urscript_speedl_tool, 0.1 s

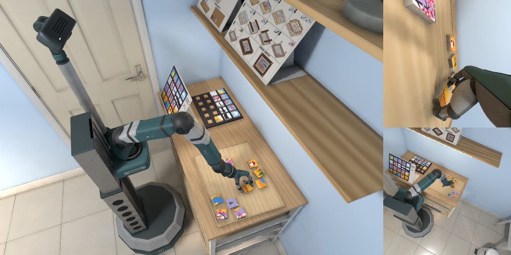R 239 1207 576, 33 77 -54, 86 0 52, 37, tips 15 11 124, 15 82 125, 7 44 74. Base. Camera 1227, -4 76 65, 100 6 0

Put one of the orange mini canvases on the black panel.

speedl(in_tool([0.000, 0.000, 0.000, 0.00, 0.00, 0.00]), a=5)
rq_move(174)
set_thumb([0.000, 0.025, 0.000])
set_index([0.000, -0.026, 0.000])
set_middle([0.000, 0.000, 0.000])
set_base([0.000, 0.000, 0.00])
